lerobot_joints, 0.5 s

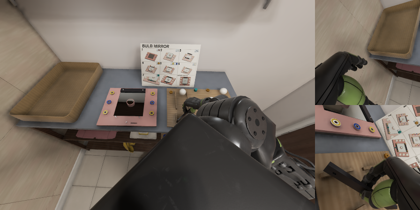R joints -58 19 48 136 56 -56 -14, 187 -417 60, 2 -1 -100, 100 -6 2, 3, tips 15 37 124, 23 55 125, 7 56 125, -10 42 56, -22 42 51. L joints 114 62 -73 111 86 -97 48, 440 273 450, 0 0 -100, -100 0 0, 96, tips 15 12 123, 21 -106 124, 4 -106 125, -13 -107 122, -28 -104 102. Torso joints 461. Base. Head -44 55. Camera 72 -50 619, 41 -40 -82, -69 -72 0
{"right_j1.pos": -57.6, "right_j2.pos": 18.9, "right_j3.pos": 47.5, "right_j4.pos": 136.1, "right_j5.pos": 55.7, "right_j6.pos": -55.7, "right_j7.pos": -13.9, "right_grip.pos": 3, "right_thumb_x.pos": 15.1, "right_thumb_y.pos": 37.4, "right_thumb_z.pos": 124.1, "right_index_x.pos": 23.2, "right_index_y.pos": 55.0, "right_index_z.pos": 125.3, "right_middle_x.pos": 7.0, "right_middle_y.pos": 55.6, "right_middle_z.pos": 124.8, "right_ring_x.pos": -10.1, "right_ring_y.pos": 42.3, "right_ring_z.pos": 56.0, "right_little_x.pos": -22.1, "right_little_y.pos": 42.3, "right_little_z.pos": 50.9, "left_j1.pos": 114.2, "left_j2.pos": 62.0, "left_j3.pos": -73.5, "left_j4.pos": 110.9, "left_j5.pos": 86.3, "left_j6.pos": -97.0, "left_j7.pos": 47.9, "left_grip.pos": 100, "left_thumb_x.pos": 15.1, "left_thumb_y.pos": 12.0, "left_thumb_z.pos": 123.1, "left_index_x.pos": 21.1, "left_index_y.pos": -105.7, "left_index_z.pos": 124.2, "left_middle_x.pos": 4.0, "left_middle_y.pos": -106.2, "left_middle_z.pos": 125.3, "left_ring_x.pos": -12.5, "left_ring_y.pos": -106.9, "left_ring_z.pos": 121.5, "left_little_x.pos": -28.1, "left_little_y.pos": -104.4, "left_little_z.pos": 102.2, "t1.pos": 461.0, "forward.pos": 0.0, "left.pos": 0.0, "turn_left.pos": 0.0, "pan.pos": -44.0, "tilt.pos": 55.1}

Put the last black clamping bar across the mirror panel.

{"right_j1.pos": -42.3, "right_j2.pos": 27.7, "right_j3.pos": 42.2, "right_j4.pos": 134.9, "right_j5.pos": 38.7, "right_j6.pos": -80.2, "right_j7.pos": 15.5, "right_grip.pos": 0, "right_thumb_x.pos": 17.0, "right_thumb_y.pos": 54.7, "right_thumb_z.pos": 117.9, "right_index_x.pos": 22.1, "right_index_y.pos": 46.9, "right_index_z.pos": 122.5, "right_middle_x.pos": 6.0, "right_middle_y.pos": 45.6, "right_middle_z.pos": 119.8, "right_ring_x.pos": -10.2, "right_ring_y.pos": 42.9, "right_ring_z.pos": 55.9, "right_little_x.pos": -21.6, "right_little_y.pos": 41.9, "right_little_z.pos": 51.2, "left_j1.pos": 114.2, "left_j2.pos": 62.0, "left_j3.pos": -73.5, "left_j4.pos": 110.9, "left_j5.pos": 86.3, "left_j6.pos": -97.0, "left_j7.pos": 47.9, "left_grip.pos": 100, "left_thumb_x.pos": 15.1, "left_thumb_y.pos": 12.0, "left_thumb_z.pos": 123.1, "left_index_x.pos": 21.1, "left_index_y.pos": -105.7, "left_index_z.pos": 124.2, "left_middle_x.pos": 4.0, "left_middle_y.pos": -106.2, "left_middle_z.pos": 125.3, "left_ring_x.pos": -12.5, "left_ring_y.pos": -106.9, "left_ring_z.pos": 121.5, "left_little_x.pos": -28.1, "left_little_y.pos": -104.4, "left_little_z.pos": 102.2, "t1.pos": 461.0, "forward.pos": 0.0, "left.pos": 0.0, "turn_left.pos": 0.0, "pan.pos": -43.8, "tilt.pos": 55.0}
